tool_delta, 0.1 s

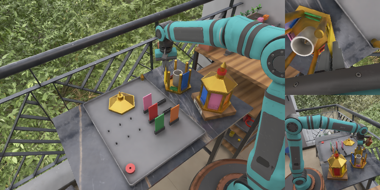R 83 626 826, 0 100 0, -100 0 -7, 3. Camera 1479, -5 71 71, 100 8 0

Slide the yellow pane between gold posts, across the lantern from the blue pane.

R500491502500500500497
